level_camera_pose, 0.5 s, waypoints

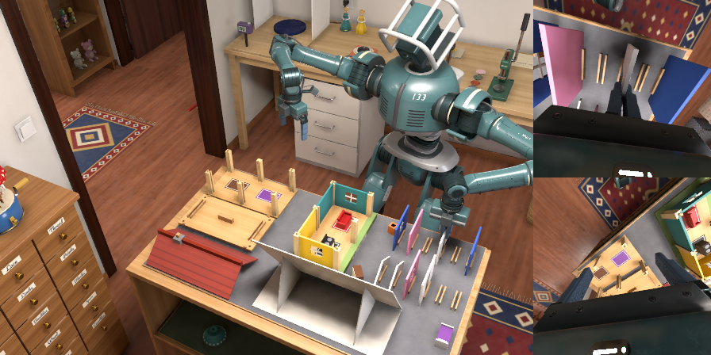R 22 1122 1572, 1 100 0, 59 0 -81, 110. L 495 1322 1224, 0 100 0, 87 0 -49, 5. Base. Camera 1419, -4 65 76, 100 6 0
R505781643501600500559500419110 L624831556500600500587500451005 B500500500

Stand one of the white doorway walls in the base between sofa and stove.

L617808558500600500594500466000
